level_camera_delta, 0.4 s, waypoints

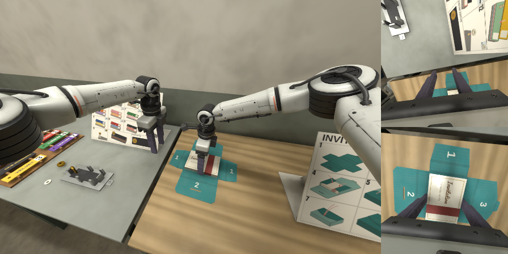R 60 486 381, 0 100 0, 30 0 95, 105. L -143 396 397, -2 100 -2, 30 3 95, 50. Base. Camera 501, 0 59 80, 100 0 0

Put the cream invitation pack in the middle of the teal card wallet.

R500500500500500499513 L500500500 B500500500
